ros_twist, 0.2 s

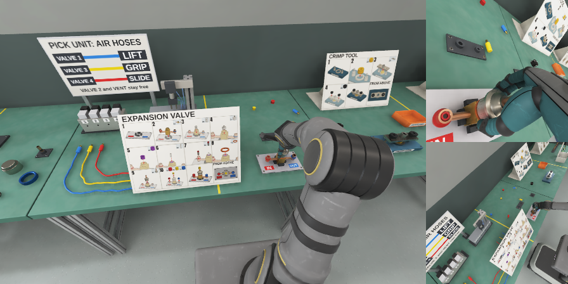R 485 -192 70, -2 1 -100, 69 -72 -1, 43, tips 13 12 104, 18 67 105, 4 68 105. Base. Camera 19 150 655, 69 -8 -72, -11 -99 0

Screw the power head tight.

twist: {linear: {x: -0.004, y: 0.004, z: -0.004}, angular: {x: 0.00, y: 0.03, z: 1.31}}
gripper: {position: 0.043}
thumb: {thumb_x: 0.000, thumb_y: 0.000, thumb_z: 0.000}
index: {index_x: 0.000, index_y: 0.000, index_z: 0.000}
middle: {middle_x: 0.000, middle_y: 0.000, middle_z: 0.000}
cmd_vel: {linear: {x: 0.000, y: 0.000}, angular: {z: 0.00}}
